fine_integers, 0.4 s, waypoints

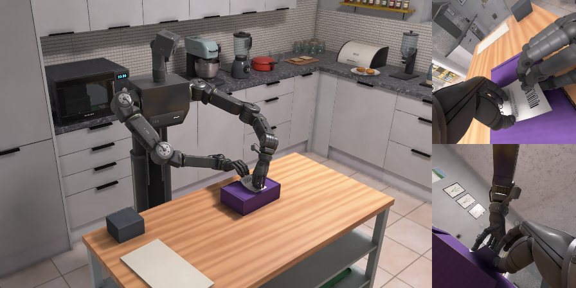R 555 192 115, 91 7 -41, 40 3 91, 20, tips 12 21 104, 17 53 105, 3 54 105, -10 53 102, -22 55 92. L 619 213 93, -6 10 -99, -49 87 12, 29, tips 12 -18 105, 17 -59 105, 3 -60 104, -11 -61 102, -23 -63 92. Base. Camera 1979 -893 1107, -76 49 -42, 54 84 1
55495,19151,11541,14618,15786,10284,1959,1201,2120,10449,1738,5284,10521,288,5396,10541,-991,5321,10208,-2247,5535,9185,61889,21334,9276,7868,-30033,-1819,2917,1229,-1805,10458,1747,-5926,10477,311,-6038,10447,-1064,-6123,10235,-2291,-6301,9204,0,0,0

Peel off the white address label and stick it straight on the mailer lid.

54783,19153,11485,14673,15717,10240,1967,1316,2164,10445,1737,5372,10504,362,5328,10536,-1091,5421,10208,-2253,5603,9182,61887,21453,8661,7823,-29975,-2019,3407,1242,-1787,10461,1777,-6523,10675,306,-6523,10644,-1068,-6157,10234,-2284,-6287,9204,36,45,2
